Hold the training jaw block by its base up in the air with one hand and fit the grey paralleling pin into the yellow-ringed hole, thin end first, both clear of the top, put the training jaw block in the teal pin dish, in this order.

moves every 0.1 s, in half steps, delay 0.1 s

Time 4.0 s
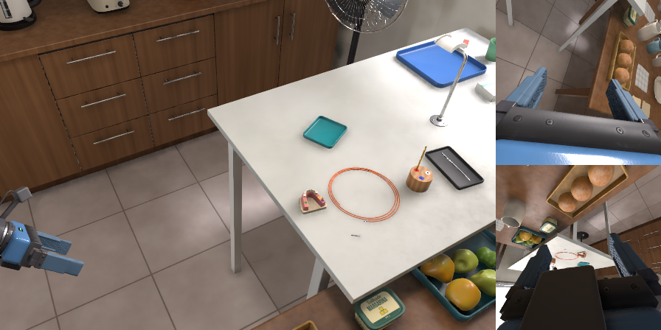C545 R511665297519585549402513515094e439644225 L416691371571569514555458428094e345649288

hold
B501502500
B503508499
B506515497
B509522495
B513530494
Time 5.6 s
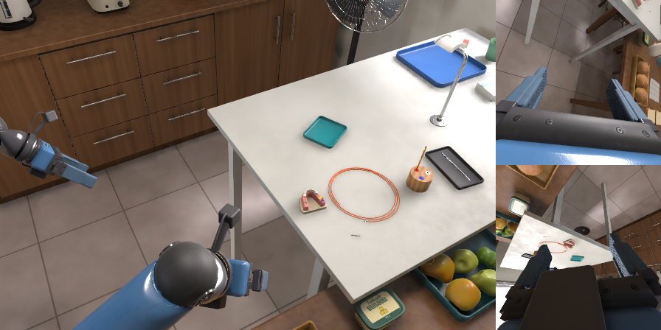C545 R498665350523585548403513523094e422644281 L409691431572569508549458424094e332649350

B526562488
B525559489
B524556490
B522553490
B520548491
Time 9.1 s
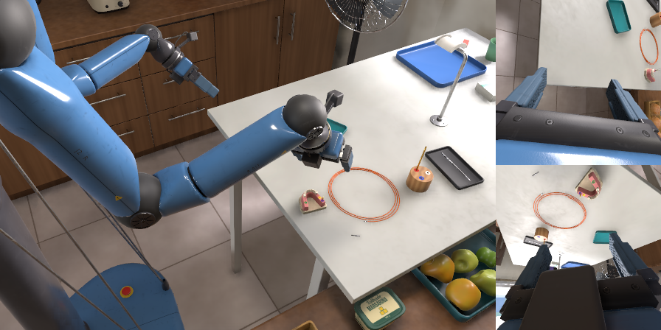C545 R548665418532585541411513543094e457644371 L479691517572569492531458415094e385649459

B516503495
B512502496
B509502497
hold
hold
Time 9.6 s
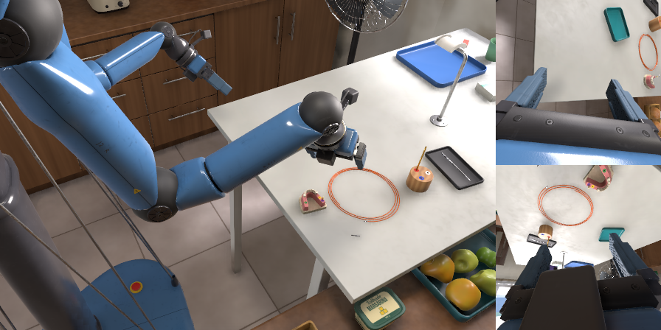C545 R554665420533585541412513545094e463644374 L487691520572569491530458414094e393649464

hold
hold
hold
hold
hold
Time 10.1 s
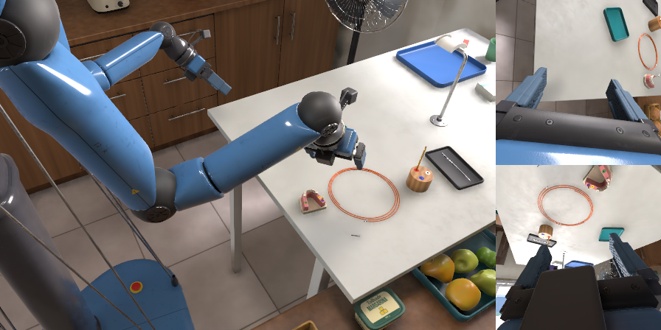C545 R554665419533585541412513545094e463644374 L487691519572569491530458414094e393649464

R504500498498492499500 L506498490513514501500
R505502496494484499500 L510494478527530502500
R508502493492476498500 L515490467539544504500
R511504493490472497500 L520488461551554504500
R513506489488466497500 L522488458557560505500
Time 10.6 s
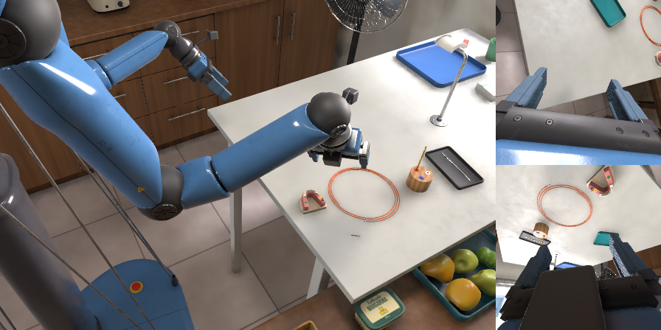C545 R555665418529587541406516531094e466643375 L490689514568573490506481402094e393649464

R516508488486460496500 L523488456559564506500
R516510488486458496500 L525488457557568505500
R517510487486456496500 L525488457555570504500
R518512485484454495500 L523488456555570504500
R518514485483454497500 L523490456555570504500
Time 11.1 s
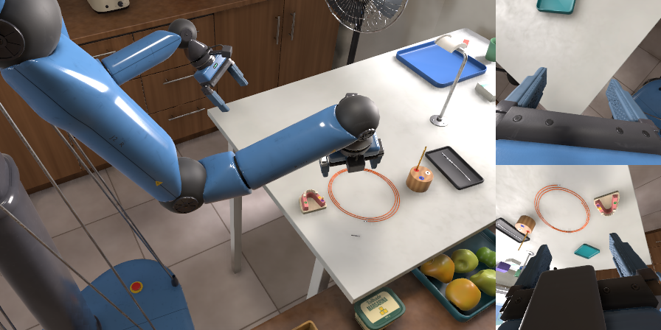C545 R560668415516591538403521490094e476639375 L497686502558581493445532423094e394649465

R518514485483454497500 L523490456554570503500
R518516485484454495500 L523490456552572502500
R518520485484454495500 L525490457553574505500
R518520485484456495500 L524492459553572505500
R518520485484456495500 L524492459551572504500
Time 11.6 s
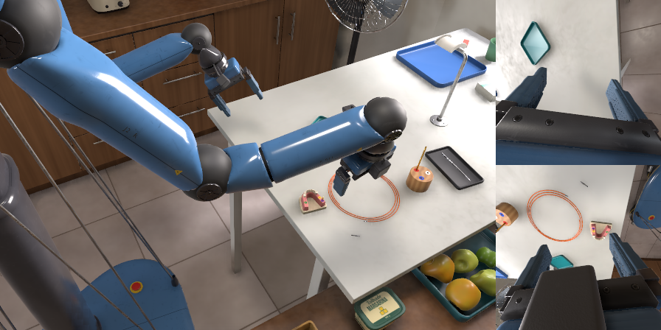C545 R565673411504596528419519445094e486633377 L503683489551586500414551499094e398649467

R518522485484456495500 L524492459550574506500
R518522485486458496500 L525492457552574507500
R518522485486460496500 L525494457552574507500
R517520487487462495500 L525496457551574509500
R516520488489466496500 L527494458551574509500
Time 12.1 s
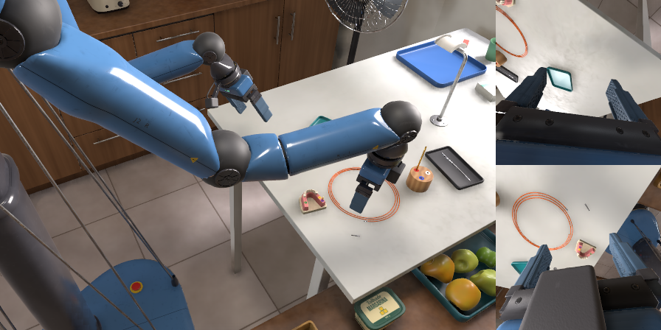C545 R570680407499599514448511415094e493627380 L510682478548587508440526576094e404649467

R513518489489470498500 L524494459551574509500
R512516491490472497500 L525494457551574509500
R511516493490476497500 L525496457551574509500
R509514492492480498500 L527496458551574509500
R508512493495482497500 L527496458551572509500
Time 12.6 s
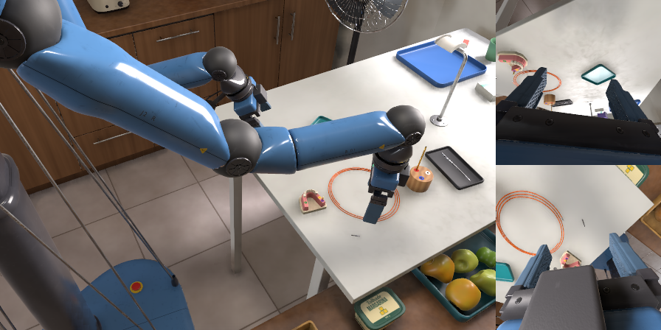C545 R574685404499600504474504404094e497623382 L518681466549585516507478597094e411648465

R507510495495484497500 L527496458552572510500
R505508496496488500500 L527498458554572511500
R505506496496492500500 L527498458552572510500
R504502498498494499500 L527498458554570511500
R500500500 L527498458557570510500
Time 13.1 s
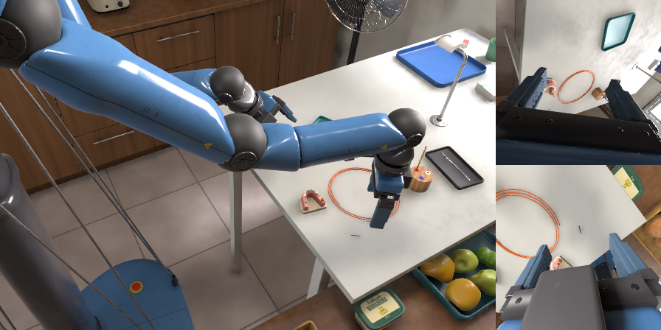C545 R576688403499600500486500401094e499620383 L526680454555580523566442548094e417647461

L527498458557568510500
L528500456557568510500
L528500456557568510500
L528500456558566511500
L527500458557562510500
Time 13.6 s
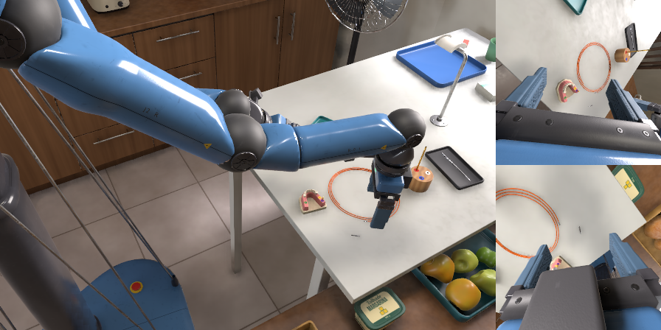C545 R576688403500600500487500401094e499620383 L534680442564572526576446464094e422645456

L526502460555558509500
L522502462552552507500
L519500467545546506500
L516500472539538504500
L513502478530532504500
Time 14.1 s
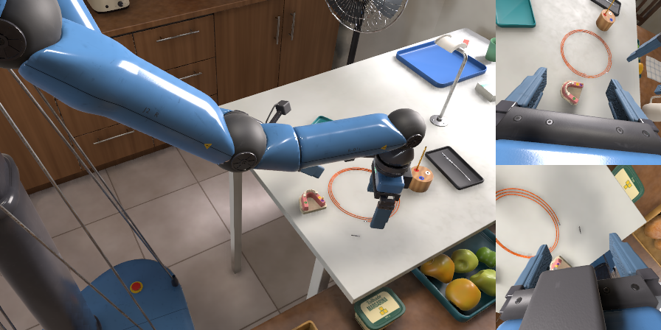C545 R576688403500600500487500401094e499621383 L541681431572564526546484413094e426643451

L510500483521524503500
L507500488515516502500
L503500495509508501500
hold
hold
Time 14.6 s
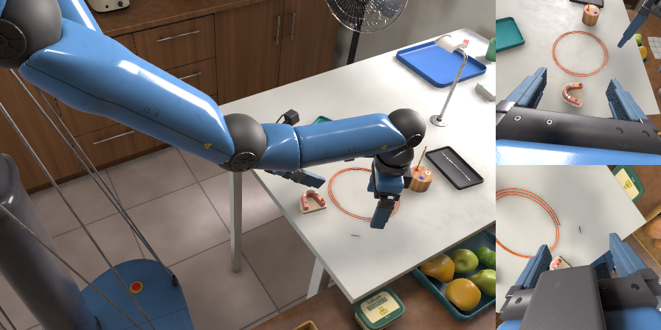C545 R576688403500600500487500401094e499621383 L543681428575562525531500405094e428642450

R499502502 L500502500
R499516502e500518500 L500516500e500516500
R500532500e500536500 L500532500e499536502
R501546498e500544500 L500544500e499544502
R501550498e500542500 L500550500e500542500
R500548500e500540500 L500548500e500540500
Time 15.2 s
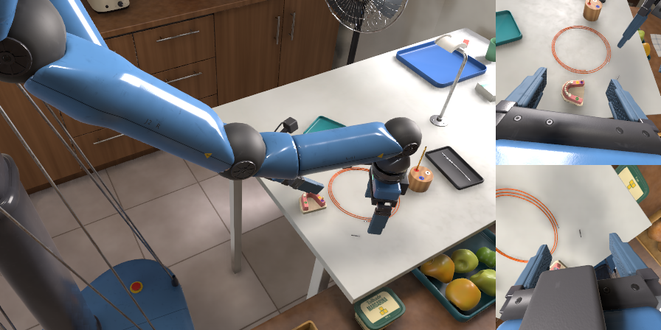C545 R576695403500600500487500401094e499627383 L543688428575562525531500405094e428648450

R500542500e500540500 L500542500e500540500
R499536502e500542500 L498536499e500540500
R497528501e497544501 L497528501e499542502
R498514499e497530501 L500514500e499528502
hold
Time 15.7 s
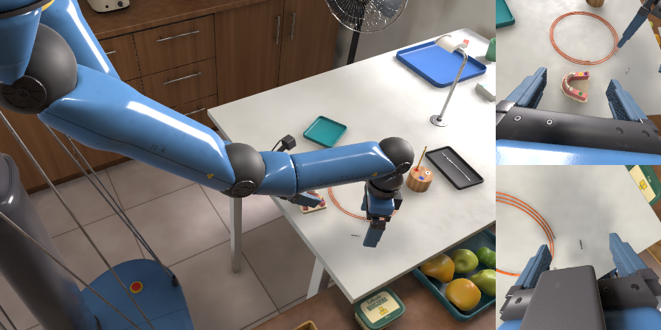C545 R576706403500600500487500401094e499638383 L542699428575562525531500405094e428660450

R500498500
hold
hold
R498516499500502500460 L503518502
R496532500500504500460 L509536505501502498480
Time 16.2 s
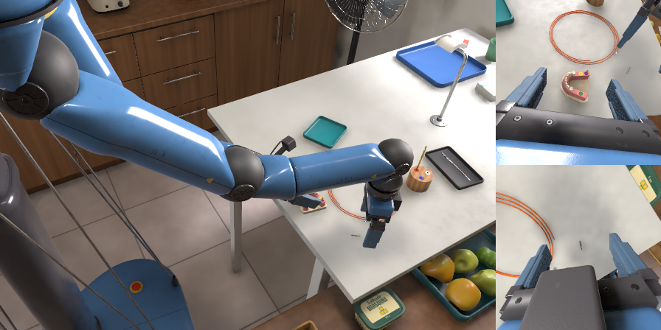C545 R576706403500600500487500401094e499640383 L543700428575562525531500405094e428661450

R497532498500502500460 L511540504
R498526499 L511536504500500500500
R498518499498500499460 L510528503
R498512499498502499460 L506522501
R497508501500500500460 L503518502
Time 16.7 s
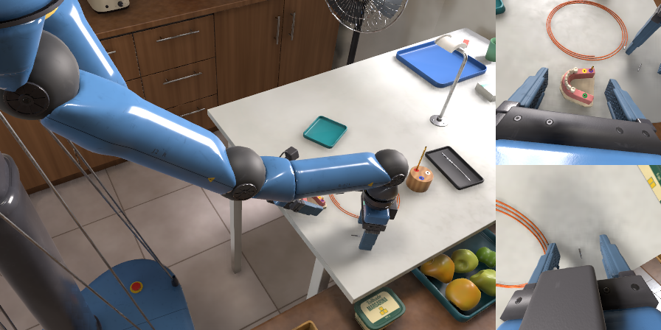C545 R575714402500600500485500401058e500639383 L546709429575561524531500405083e431659449

R500504500501500498472 L503512502
R500504500 L502506501
R500504500
hold
hold
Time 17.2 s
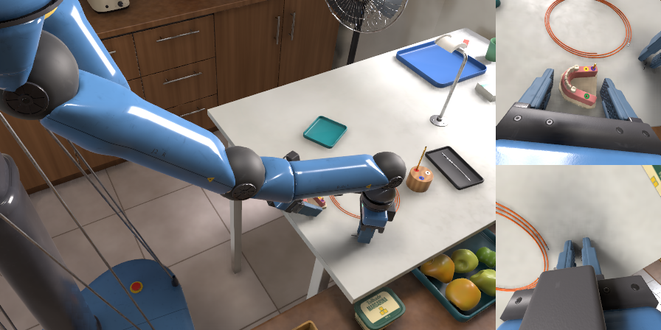C545 R575715403500600500484500401015e500639383 L546712429575561525531500405074e432659449

hold
R500502500500500500484 L500500500500500500460
L500500500500500500460
L500500500500500500460
L500500500500500500460
L500500500500500500490
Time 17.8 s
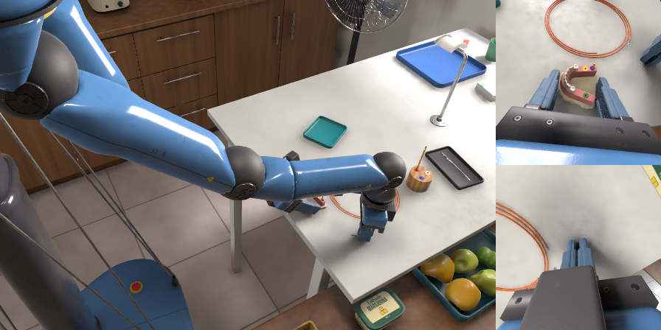C545 R575715403500600500484500401002e500639383 L546712429575561524531500405057e432659449

L500500500500500500490
R498490499 L500488500500500500490
R498470499 L500468500
R500452500 L500452500
R500448500 L500448500
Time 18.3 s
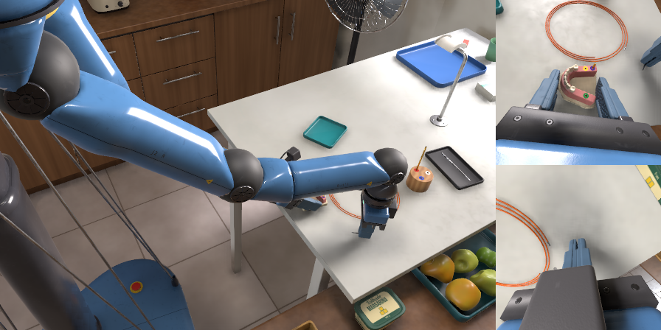C545 R575711402500600500484500401001e499640383 L547708429575561524531500405057e431659449

R499460502 L500460500
R499482502 L500482500
L500496500
R501500498
hold
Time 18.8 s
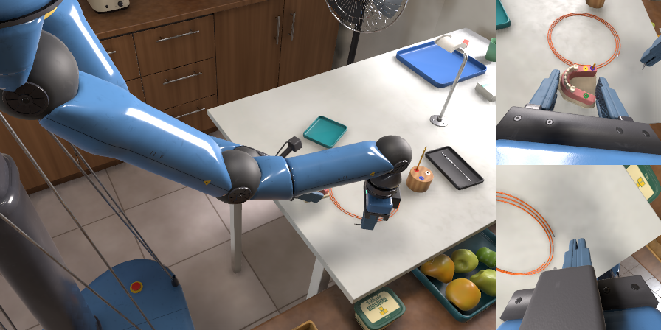C545 R575704403500600500484500401001e498641383 L547701429575561524531500405057e431659449

R496498502503496499500 L498496503495494501500
R493494508507492495500 L496494507484482504500
R490490513511488493500 L494490510469468505500
R490488517515484490500 L491488516459458506500
R485486521520480486500 L492486518454450508500
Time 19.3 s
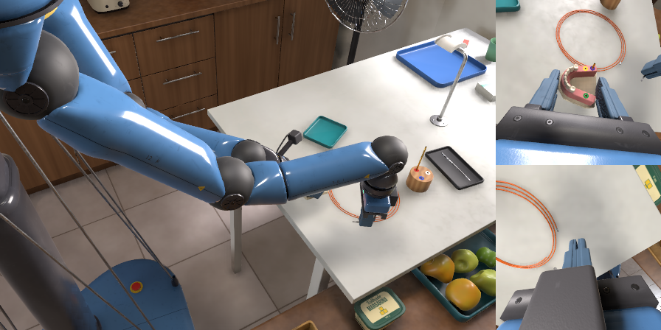C545 R574703405504600507492507401001e495644381 L546700431568568526548485413057e432659449

R483482525522476483500 L492486518450442510500
R482480527524474482500 L489486519448438509500
R479478527524472482500 L489484519451438509500
R478478529525472480500 L489486519455436511500
R478478529527472481500 L490486517456434512500
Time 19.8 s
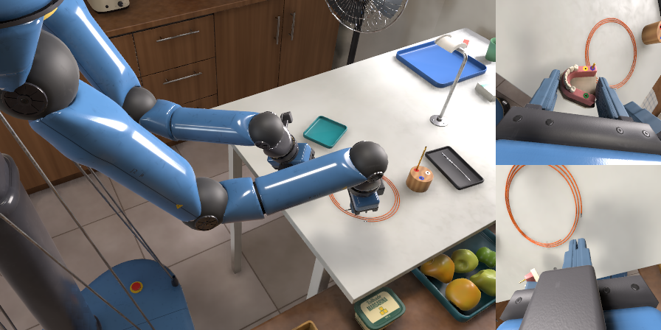C545 R569698412516594531519527406001e483654377 L543696436548585522586461467057e439655450

R477478528526472483500 L490488517458434513500
R478476529527472481500 L490488517459434515500
R476476530527472481500 L490488517459432515500
R476476530524472482500 L488488516463430516500
R477476528525472480500 L488488516467430518500
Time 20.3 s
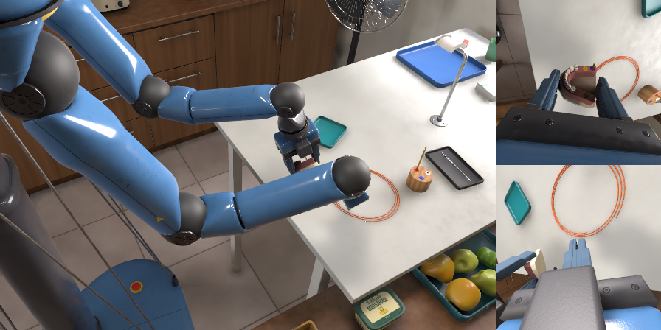C545 R562691420520579558549543424001e474659373 L540693441524597509587474542057e448650453

R475476527527472481500 L491488516467432520500
R473476526526470483500 L491488516468430523500
R473476526526470483500 L491488516470430524500
R475474527527472481500 L489490515472432525500
R472474528525472480500 L489488515472432528500
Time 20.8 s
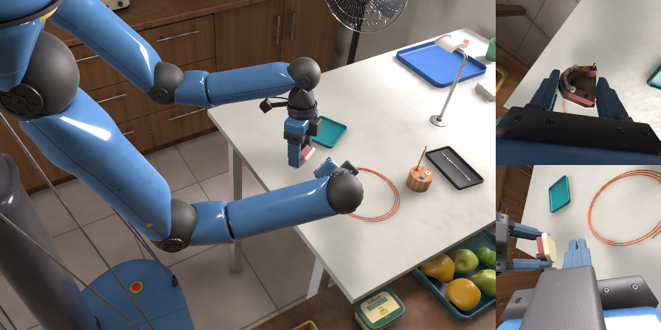C545 R555684428513558580575547454001e470661371 L537690445504599488542509590057e456645459

R471474527525472480500 L491488516475432532500
R472474525526472483500 L491490516478432534500
R472474525526472483500 L491490516477434535500
R473474523527472481500 L494490515476436537500
R471474522524472482500 L494490515479438541500
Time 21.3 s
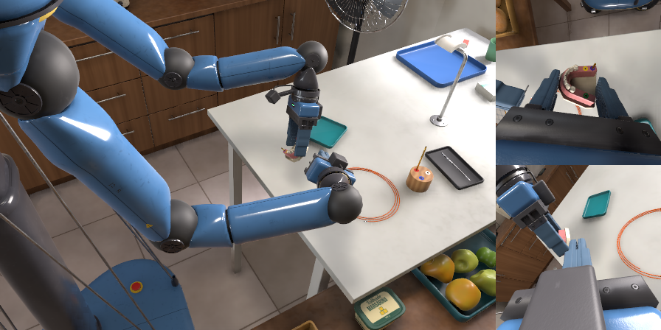C545 R548677435498535594591539487001e469661370 L535687450489592462472534590057e461640468

R471474522524472482500 L494492515480442542500
R472476521523474484500 L492492514482448538500
R474478517522476485500 L493492512483454537500
R477480516521476484500 L496494511486460536500
R478482515520478486500 L496494511487464534500
